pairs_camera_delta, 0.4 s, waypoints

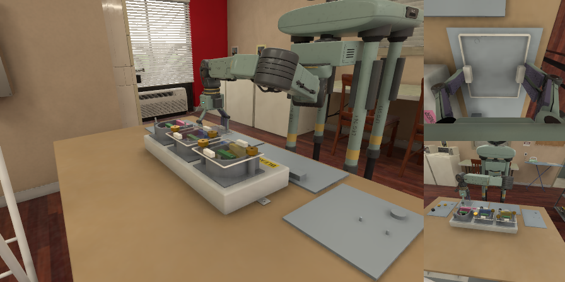R 5 -47 999, 3 94 34, 83 -22 52, 107. Base. Camera 309, -3 -94 -34

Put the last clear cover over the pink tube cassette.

position x=-1 y=-18 z=-7 rotation rx=+0.0 ry=+0.1 rz=-0.1 grip=-10
